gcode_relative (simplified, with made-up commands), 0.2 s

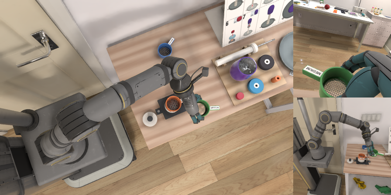R 567 -74 962, 48 -19 -86, -38 -93 0, 55, tips 12 5 104, 18 73 105, 3 73 105. Base. Camera 349 -93 1819, 7 15 -99, 92 -39 0

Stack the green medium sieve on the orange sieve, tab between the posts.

G91 G1 X-39.8 Y2.5 Z-11.8 A0.1 B-0.1 C3.9 S39.9
M100 (thumb) 0.7 -1.1 0.6
M100 (index) -0.8 1.2 0.1
